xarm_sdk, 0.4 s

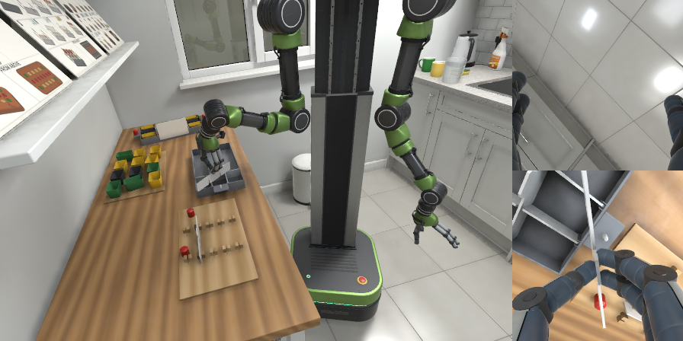R 253 -489 988, 6 3 -100, 43 90 5, 0, tips 0 -7 144, 12 6 146, -12 7 146. L 195 383 596, 29 41 -87, -50 -71 -50, 126, tips 0 75 145, 12 -74 147, -12 -74 147. Base. Camera 1130 -119 1539, -83 -19 -53, -17 98 -10
right.set_servo_cartesian([253.4, -489.2, 988.0, 176.9, 2.2, 154.3])
right.set_gripper_position(0)
right.move_thumb(0.0, -7.4, 143.9)
right.move_index(11.5, 6.2, 146.4)
right.move_middle(-11.5, 6.6, 145.8)
left.set_servo_cartesian([195.5, 382.6, 596.1, -149.9, 0.1, -35.0])
left.set_gripper_position(850)
left.move_thumb(0.0, 75.2, 145.4)
left.move_index(11.5, -74.1, 146.5)
left.move_middle(-11.5, -74.1, 146.5)
base.move(0.0, 0.0, 0.0)

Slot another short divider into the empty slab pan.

right.set_servo_cartesian([127.1, -535.3, 994.1, 175.3, 0.9, 126.9])
right.move_thumb(0.0, 13.4, 131.8)
right.move_index(11.5, -13.4, 136.6)
right.move_middle(-11.5, -10.2, 137.3)
left.set_servo_cartesian([195.4, 382.6, 596.1, -150.0, 0.1, -35.0])
base.move(0.0, -0.1, 0.0)
